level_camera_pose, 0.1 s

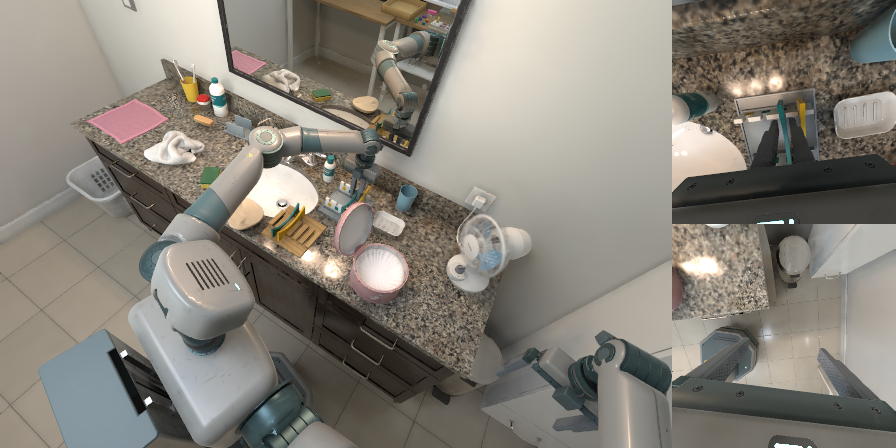R 503 732 113, 0 100 0, 67 0 -74, 128. L 175 921 850, -2 100 1, 85 2 -53, 20. Base. Camera 984, 8 80 60, 99 -10 0
R626683278500600500567500426128 L544730462498600501585502447020 B500500500

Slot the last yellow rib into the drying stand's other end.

L544729462498600501585502447020
